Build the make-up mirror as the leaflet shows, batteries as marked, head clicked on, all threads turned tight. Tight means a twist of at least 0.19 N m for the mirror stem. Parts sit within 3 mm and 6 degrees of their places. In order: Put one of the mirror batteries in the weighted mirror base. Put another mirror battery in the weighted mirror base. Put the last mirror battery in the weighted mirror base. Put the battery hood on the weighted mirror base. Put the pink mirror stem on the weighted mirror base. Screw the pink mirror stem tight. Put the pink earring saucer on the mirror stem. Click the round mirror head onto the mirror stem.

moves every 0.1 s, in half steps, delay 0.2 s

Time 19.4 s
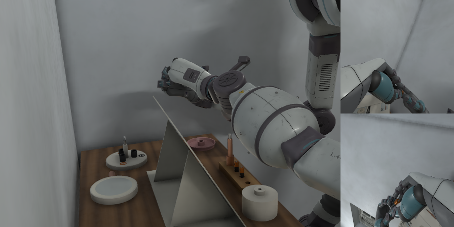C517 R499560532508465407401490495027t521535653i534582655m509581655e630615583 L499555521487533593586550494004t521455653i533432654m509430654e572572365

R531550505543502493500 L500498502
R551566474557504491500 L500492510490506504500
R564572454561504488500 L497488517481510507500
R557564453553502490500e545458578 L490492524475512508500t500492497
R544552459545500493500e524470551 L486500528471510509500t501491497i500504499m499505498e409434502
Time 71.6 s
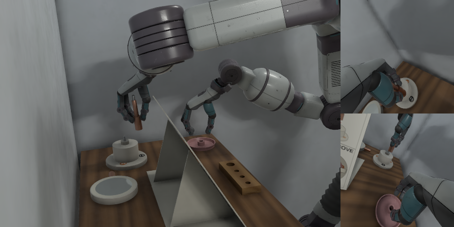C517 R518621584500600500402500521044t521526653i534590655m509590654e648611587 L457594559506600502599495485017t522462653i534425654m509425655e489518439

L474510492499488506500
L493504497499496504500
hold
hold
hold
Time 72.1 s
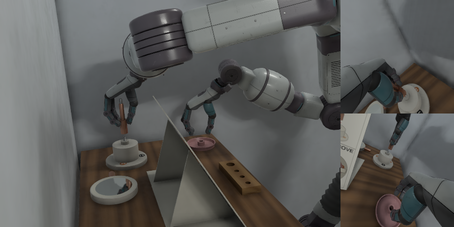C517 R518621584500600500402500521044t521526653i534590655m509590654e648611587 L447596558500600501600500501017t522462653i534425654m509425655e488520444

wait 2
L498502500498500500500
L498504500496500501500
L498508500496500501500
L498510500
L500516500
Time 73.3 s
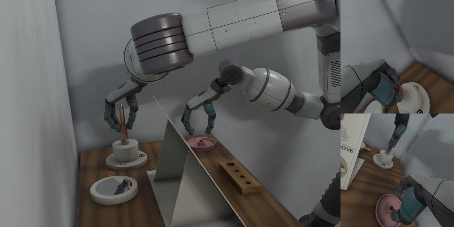C517 R519621584500600500402500521044t521526653i534590655m509590654e648611587 L447601558499600499600501500017t522462653i534425654m509425655e489522446

hold
L500506500500520500500t499483495i499508497m500510495e499490484
L500508500500542500500
L502508498500562500500
L502508500502574498500i498507498e501478441
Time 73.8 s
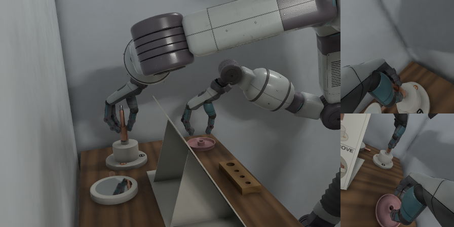C517 R519621584500600500402500521044t521526653i534590655m509590654e648611587 L446602558499600498600501491016t522462653i534426654m509426655e489522445

L502508500502580498500e501470445
L502506500502578500500e501468457
L500506500502562500500
L500506500502540498500
L500506500502520498500
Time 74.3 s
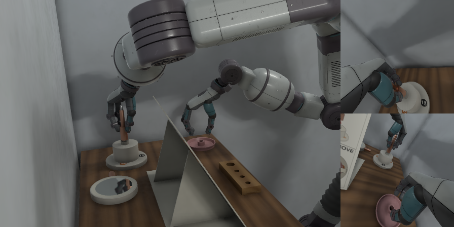C517 R519621584500600500402500521044t521526653i534590655m509590654e648611587 L447602558498600499574501432016t521462653i534426654m509425654e489515433

hold
hold
L500500500500500500500
hold
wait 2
L500504500500498500500t501485496i499506498m499510496
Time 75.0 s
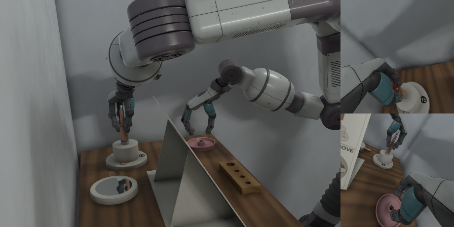C517 R519621584500600500402500521044t521526653i534590655m509590654e648611587 L447602558498600500564501423016t521462653i534426654m509425654e489512431

L500508500500496500500t500494498i500503499m500504498
L500508500500492498500t500501500i500499500m500499500
L500506500500486498500
L502506500500468498500m500499500
L502504498500448500500t500501500i500499500e501526516
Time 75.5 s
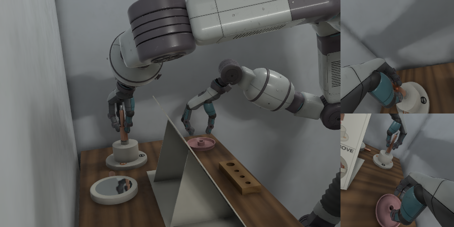C517 R519621584500600500402500521044t521526653i534590655m509590654e648611587 L447602558499600500568500426019t521463653i534425654m509424654e489513431

L502502498500424500500t500502500i500498500m500498500
L500500500500408500500t500504500i500495500m500496500e497534557
L500500500498400502500t500503500
L500500502498400502500t500501500e500530591
L500500502496400501500i500498500m500498500
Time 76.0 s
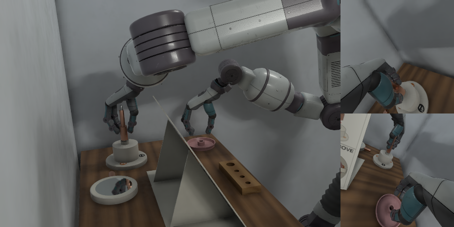C517 R519621584500600500402500521044t521526653i534590655m509590654e648611588 L447603557501600501598499479026t521466653i534420655m509419655e489520437

L498498502496400501500m500499500e509532606
L502504502496398501500t501500500
L501500504496398503500e517530607
L503502504496400501500e511492608
L500498502496404501500e506466602
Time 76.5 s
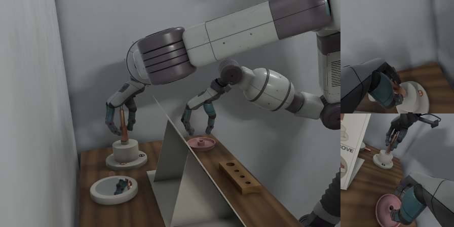C517 R519621584500600500402500521044t521526653i534590655m509590654e648611587 L447604557501600502576498565029t521467653i534418655m509417655e491530460

L498496500496426501500e506468578
L500498502496452499500
L500498500498474500500
L500500500498488500500
hold
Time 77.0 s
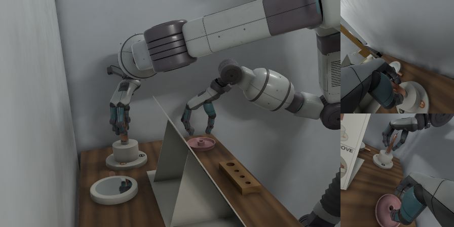C517 R518621584500600500402500521044t521526653i534590655m509590654e648611587 L447603558500600500521500598029t522467653i534418655m509417655e493527481

L500500500500498500500
hold
L500500500
Lt500499500i500502500m500502500
L500500500500502500500t500496500i500505500m500506500
hold
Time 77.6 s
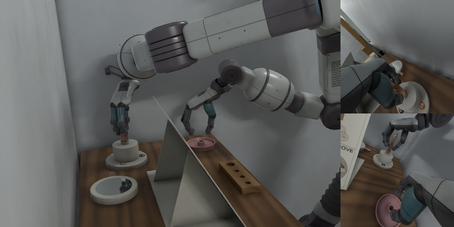C517 R519621584500600500402500521044t521526653i534590655m509590654e648611587 L447603557500600500517500599029t522467653i534418655m509417655e494528482

L500500500500502500500t500496500i500505500m500506499
L500500500500502500500t500502500i500505500m500506500
L500500500500504500500i500501500
L500500500500506500500t500494499i499502499m500502499
L500502500500508500500t501486497i499505498m499505497
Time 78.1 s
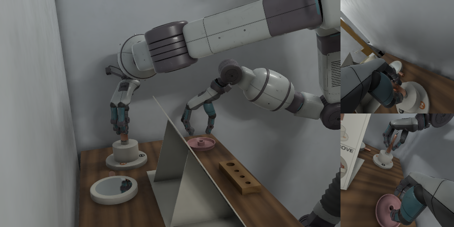C517 R519621584500600500402500521044t521526653i534590655m509590654e648611587 L447603557500600500519500598020t522465653i534424655m509425655e494528482

L500504502500514500500t501483496i499507498m499506496e494490491
L500504500500532500500t501488497i499506498m499505497
L500504500500552500500t500488497i499507498m500506498
L500504498502574500500t500487497i498508498m500507498e480468440
L498504500502592498500t500485496i498509497m500508497
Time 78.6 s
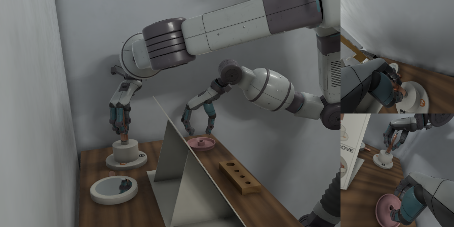C517 R519621584500600500402500521044t521526653i534590655m509590654e648611587 L447604558499600500537500593017t522462653i534424654m508426654e493526479

L500504500502600498500t501483495i498510497m500509496e480456414
L500506500502600500500
L500504500502600500500e489460407
L500504500502602500500i499509497m499508497
L500504500502602498500e498466409
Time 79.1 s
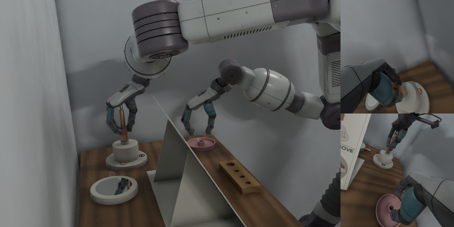C517 R519621584500600500402500521044t521526653i534590655m509590654e648611587 L447604557500600499594501535016t521462653i534425654m509426654e488516461

L500504500504600497500e501468417
L500506502504596497500
L502504502504592497500e504470447
L502504502504574497500
L502504502504552497500
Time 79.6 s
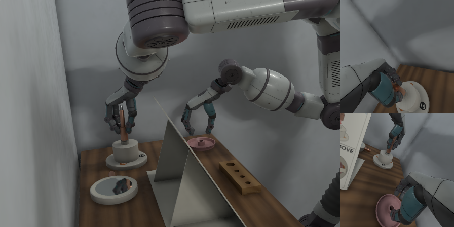C517 R519621584500600500402500521044t521526653i534590655m509590654e649611587 L446604557500600499586500448016t521461653i534425654m508426654e487506440

L502504502502528498500
hold
L502504502502502500500
hold
hold
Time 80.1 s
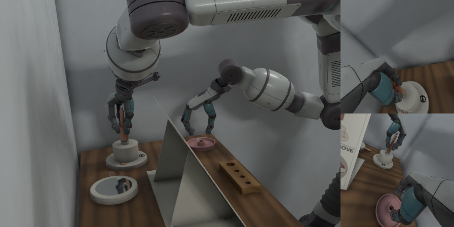C517 R519621584500600500402500521044t521526653i534590655m509590654e649611587 L446604557500600500564500423016t521461653i534425654m508426654e487501436

L500500500500500500500
hold
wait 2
Lt501484495m500507497
L500502502500498500500t500492498i499504499m500504499
L502504502500496498500t500501500i500499500m500501500
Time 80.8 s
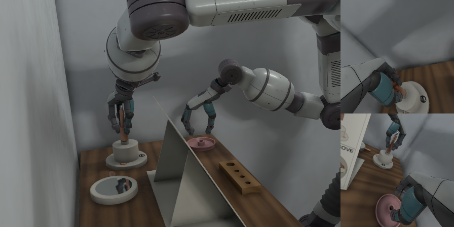C517 R519621584500600500402500521044t521526653i534590655m509590654e648611587 L446604557499600500564501423016t521461653i534425654m508426654e488501435

L502504502500492498500m500499500
L502502502500484500500i500499500
L502500500500466500500t501500500i500499500m500499500
L502500500500448500500t501501500i500498500m500498500e500524512
L502500500498426500500t501504500i500496500m500496500
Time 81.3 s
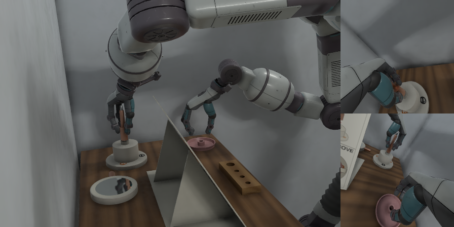C517 R518621584500600500402500521044t521526653i534590655m509590654e648611587 L446604557500600500571500430020t521464653i534423654m508424654e488503435

L502498502498408500500i500496500e497530555
L502498500498400502500t500501500
L500496502498400502500m500499500e497528585
L500500502496400503500m500498500
L500500502496398501500i499499500e508534600
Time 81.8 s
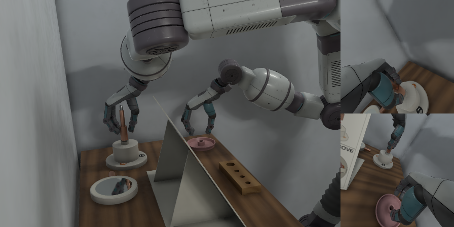C517 R519621584500600500402500521044t521526653i534590655m509590654e648611587 L447603557501600501600499497027t522467653i534419655m508420655e487511444

L500500502496398501500
L498498502496400501500t500501500m501499500e518540598
L500504502496400501500
L500500502496404501500e524540587
L502500500496424501500
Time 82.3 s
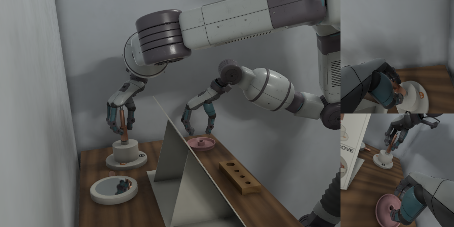C517 R519621584500600500402500521044t521526653i534590655m509590654e648611587 L447603557500600502564498577028t522466653i533418655m509418655e489521468

L500500500496450501500
L500502500498474500500
L498500500498488500500
hold
L500500500
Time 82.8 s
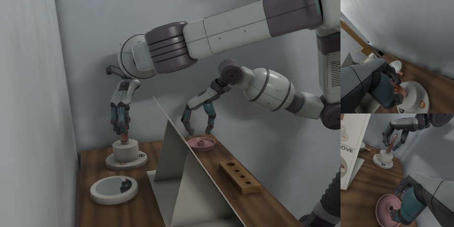C517 R518621584500600500402500521044t521526653i534590655m509590654e648611587 L447603558500600500519500598029t522467653i533418655m509417655e494528482

hold
hold
Lt500497500i500503500m500504500
Lt500496500i500505500m500506500
L500500500500502500500
L500500500500504500500t500497500i500505500m500506500
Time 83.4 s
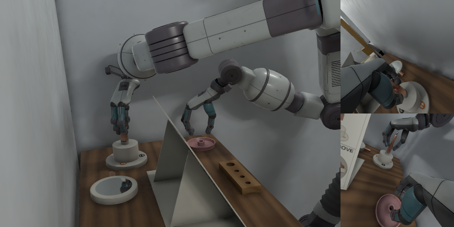C517 R519621584500600500402500521044t521526653i534590655m509590654e649611587 L447603558500600500518500598026t522465653i533419655m509419655e494528483

L500500500500504500500t499500500i500501500m500506500
L500500500500504500500t500501500m500501500
L500502502500508500500t500494499i499504499m499502498
L500504502500516500500t501487497i499506498m499505497
L500504500500534500500t501487497i499507498
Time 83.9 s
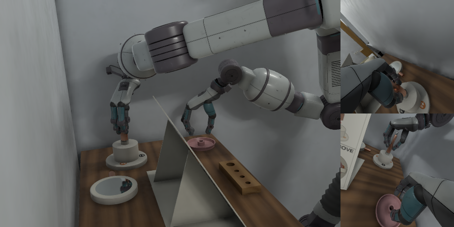C517 R519621584500600500402500521044t521526653i534590655m509590654e648611587 L447603557500600500521500598021t522464653i534422655m509425655e494528482

L500504500502552500500i499507498m500506498e483476458
L500504500502574500500t501487496i499508497m500506497
L500504500502590500500t501485496i499509497m500507497e478458425
L500504500502598500500t501485495m500508497
L500504500502600500500e483456407
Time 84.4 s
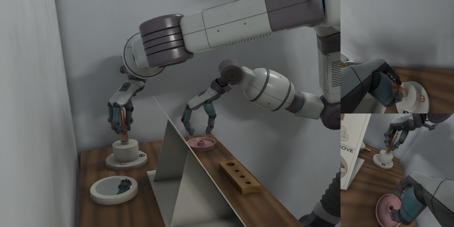C517 R519621584500600500402500521044t521526653i534590655m509590654e649611587 L447604558500600500562500578016t522461653i534423654m509425654e491523474

L500504500502602498500
L500504500502602498500e493464406
L500504500504600497500
L500504500504598497500e503470415
L502504502504596497500
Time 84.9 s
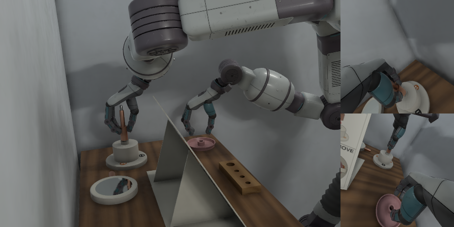C517 R519621584500600500402500521044t521526653i534590655m509590654e649611587 L447604557500600499600500498016t522461652i534423654m509425654e487512451

L502504502504592497500e502466449
L502504502504574497500
L502504502502550498500
L502502502502528498500
hold
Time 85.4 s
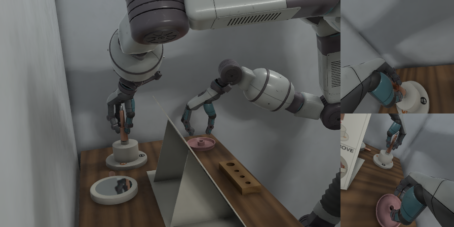C517 R519621584500600500402500521044t521526653i534590655m509590654e649611587 L446603557499600499570500429016t522461652i534423654m509425654e487503436

hold
L500500500500500500500
hold
hold
hold
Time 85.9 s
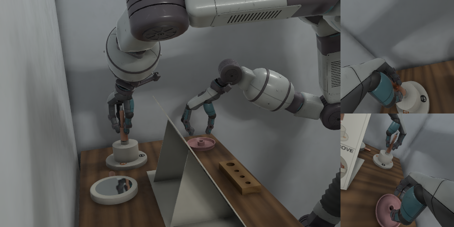C517 R518621584500600500402500521044t521526653i534590655m509590654e648611587 L446603557499600500563500423016t522461652i534424654m509426654e488502435

Lt501485496m499507497
L502502502500496498500t501493498i499504499m500503499
L504502501500494498500t500501500i500499500m501500500
L504502501500492498500m500499500
L502502502500484500500i500499500
L502502502500466500500t501501500i500499500m500499500
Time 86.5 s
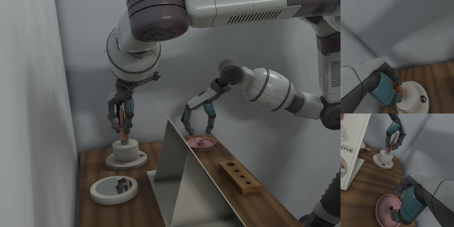C517 R518621584500600500402500521044t521526653i534590655m509590654e648611588 L446603557500600500566500425019t521462652i534422654m509424654e488502435

L502500500500448500500i500498500m500499500e500528512
L502500500500426500500t501503500i500497500m500498500e497528531
L502498502498408502500t500502500i500498500m500498500
L503500504498400502500t499500500m500499499e498532575
L501496504498400502500t500499500
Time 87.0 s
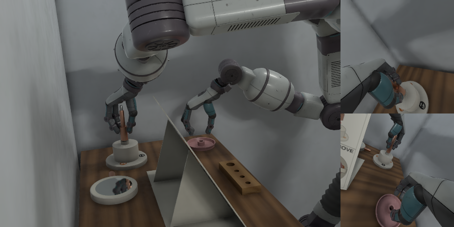C517 R519621584500600500402500521044t521526653i534590655m509590654e648611588 L447604557501600501592499461024t522465652i534420654m509421654e487507437

L498498502496400503500e503530597
L502504500496398501500m500498500
L498498502496398501500t500501500i500499500m500497501e512538601
L500500502496400501500
L501498504496400501500e521540596
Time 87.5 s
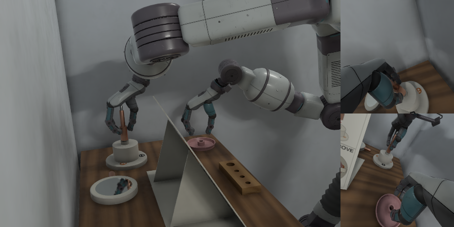C517 R519621584500600500402500521044t521526653i534590655m509590654e648611587 L447603557500600502587499550025t522464652i534419654m509420654e488517458

L500502502496404501500t500501501
L500500502496424501500t500501501e517518570
L500502500496450501500
L500498500498474500500
L500500500500488498500
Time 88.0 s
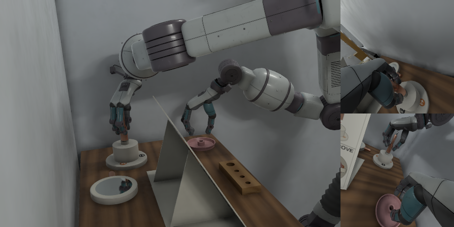C517 R519621584500600500402500521044t521526653i534590655m509590654e648611588 L447603558500600501530499595028t521466653i534418654m509418654e493527479

hold
hold
L500500500
hold
Lt500498500i500501500m500502500
Lt500494500i500504500m500505500
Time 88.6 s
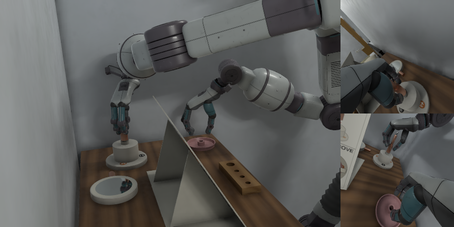C517 R519621584500600500402500521044t521526653i534590655m509590654e648611588 L447603558500600500517500598028t521466653i534418654m509418654e494527483

Lm500505500
L500500500500502500500t500495500i500504500m500505500
L500500500500504500500t500500499i499500500m500505500
L500500500500504502500t500498500i499501500m500501500
L500500500500506502500t500491498i499504499m500503498
L500502502500508500500t501485496i499507498m500505497
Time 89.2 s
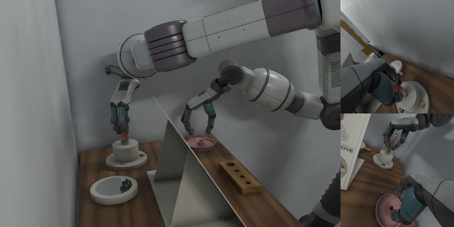C517 R519621584500600500402500521044t521526653i534590655m509590654e648611588 L447603558500600500518500598019t522462654i534421655m509423655e493527482

L500504500500514498500
L500504500500532500500t501486496i499507498m500506498e493482479
L500504500500552500500
L500504498500576500500t501485496i499508498m499507498
L500504498502592500500t501483495i499509498m499508497e478460423
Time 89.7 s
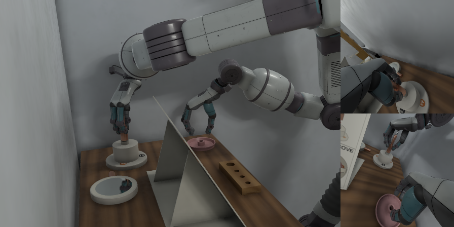C517 R519621584500600500402500521044t521526653i534590655m509590654e648611588 L447603558500600500528500596017t522460653i534422654m509424654e492525480

L500504498502598500500t502481494i499510497m499509496
L500504498502600498500e483456407
L500504498502600498500m500508497
L500504498502600498500e493464404
L500504498504600499500e498466407
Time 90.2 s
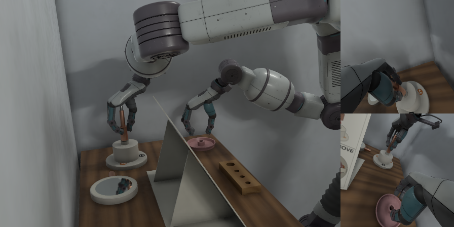C517 R519621584500600500402500521044t521526653i534590655m509590654e649611587 L447603558500600499590501543016t521460653i534423654m508425654e488515461

L500504498504600497500
L500504500504598497500e505472426
L500504500504592497500
L500504500504574497500e501468469
L500504500504552497500
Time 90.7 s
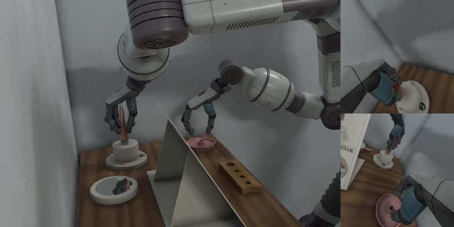C517 R519621584500600500402500521044t521526653i534590655m509590654e649611587 L447603557500600499589500455016t521459653i534423654m508425654e487506439

L500504502502528498500
hold
hold
L500500500500500500500
hold
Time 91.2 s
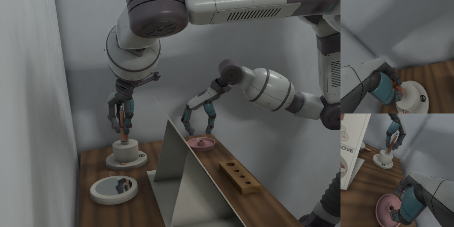C517 R519621584500600500402500521044t521526653i534590655m509590654e648611588 L446603557500600500564500423016t521459653i534423654m508425654e487500435

hold
hold
Lt501483495
L500502502500498500500t501492498i499504499m500504499
L502504502500496498500t501500500i500499500m500500501
L502504502500492498500t500501500m500499500
